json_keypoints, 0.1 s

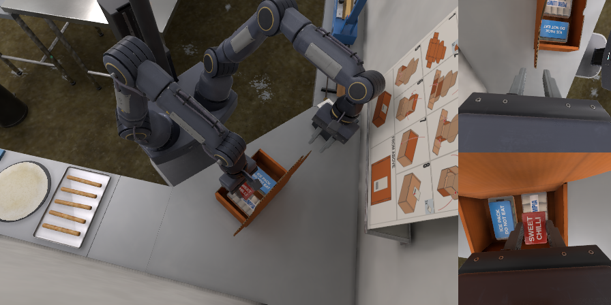R 491 -71 123, 27 2 -96, 6 -100 0, 41. L 555 167 224, -1 -34 -94, -100 -7 4, 30. Base. Camera 649 -256 948, -32 26 -91, 66 75 -2
{"right": {"points": [458.5, -74.1, 238.6, 489.3, -41.0, 123.3, 493.2, -101.8, 123.0]}, "left": {"points": [556.7, 207.8, 336.8, 530.4, 165.0, 225.0, 580.5, 168.6, 223.1]}, "base": [0.0, 0.0, 0.000]}

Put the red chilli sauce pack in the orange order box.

{"right": {"points": [458.6, -74.3, 237.4, 489.6, -44.3, 122.2, 493.1, -99.2, 121.9]}, "left": {"points": [556.7, 208.1, 337.2, 530.5, 165.2, 225.4, 580.5, 168.9, 223.5]}}
